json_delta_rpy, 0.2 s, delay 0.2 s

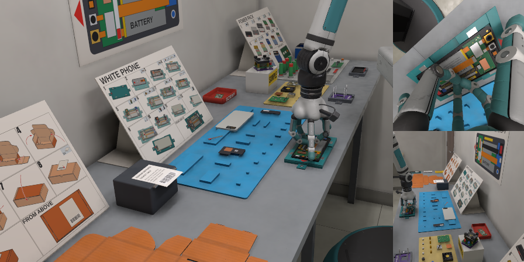R 400 166 20, 1 0 -100, 95 -31 1, 0, tips 0 -7 133, 112 -36 130, 6 6 135, -7 6 135, -113 -36 129. Base. Camera 519 1361 576, 16 -90 -39, -99 -15 -6

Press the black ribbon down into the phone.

{"arm": {"position": {"x": -0.4, "y": 0.0, "z": -2.8}, "thumb": {"thumb_x": 0.0, "thumb_y": -1.0, "thumb_z": -0.3}, "little": {"little_x": 1.6, "little_y": 0.3, "little_z": 1.6}}}
